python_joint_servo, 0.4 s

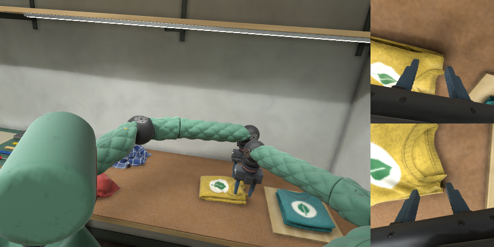R joints 103 40 -103 99 99 -78 33, 823 -149 52, 6 10 -99, 40 -91 -7, 50. L joints 100 5 -104 56 110 -91 -108, 944 -95 53, -14 3 -99, 40 -91 -8, 50. Torso joints 447. Base. Camera -97 -348 680, 82 45 -35, 50 -86 7
right.servo_j([1.806, 0.701, -1.795, 1.721, 1.735, -1.357, 0.579])
right.gripper.move(0.050)
left.servo_j([1.750, 0.086, -1.820, 0.971, 1.928, -1.583, -1.879])
left.gripper.move(0.050)
torso.move(0.447)
base.move(0.000, 0.000, 0.000)

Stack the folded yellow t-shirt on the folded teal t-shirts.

right.servo_j([1.788, 0.700, -1.802, 1.723, 1.718, -1.339, 0.583])
left.servo_j([1.737, 0.086, -1.833, 0.973, 1.926, -1.564, -1.881])
